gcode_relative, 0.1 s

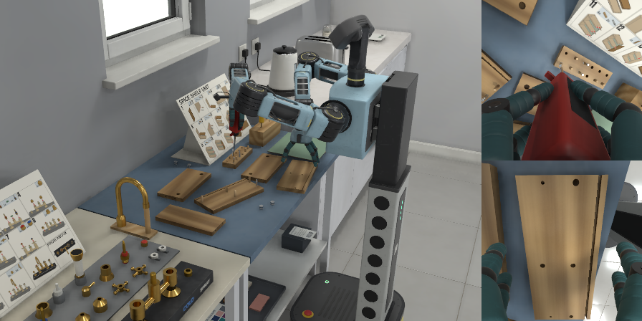R 253 -10 887, 0 0 -100, -99 -14 0, 112, tips 19 -66 131, 19 66 131, -19 66 131, -19 -66 131. L 493 83 1040, 14 -17 -98, 48 -85 22, 15, tips 21 16 129, 19 -16 129, -19 -16 129, -19 19 130. Base. Camera -466 1940 1869, 41 -81 -43, -89 -45 0

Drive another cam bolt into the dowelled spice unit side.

T2 G91 G1 X-0.2 Y0.9 Z0.1 A-0.2 B-0.3 C-0.1 S0.3
